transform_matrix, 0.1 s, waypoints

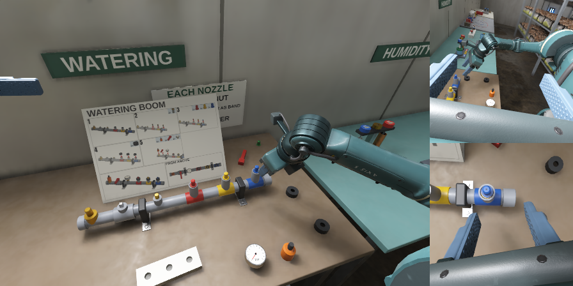R 468 -295 150, 49 -5 -87, 23 -96 18, 58. L 362 141 449, -8 -99 -7, -100 8 0, 110. Base. Camera 113 -24 549, 77 -22 -60, -28 -96 0
right matrix: 0.841 0.225 0.492 0.468 0.285 -0.957 -0.049 -0.295 0.460 0.182 -0.869 0.150; gripper: 0.058
left matrix: -0.005 -0.997 -0.080 0.362 -0.069 0.080 -0.994 0.141 0.998 0.000 -0.069 0.449; gripper: 0.110
base: 0.000 0.000 0.000

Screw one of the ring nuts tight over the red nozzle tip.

right matrix: 0.659 0.669 0.345 0.418 0.721 -0.693 -0.032 -0.337 0.217 0.270 -0.938 0.142
left matrix: -0.005 -0.997 -0.080 0.362 -0.069 0.080 -0.994 0.141 0.998 0.000 -0.070 0.450
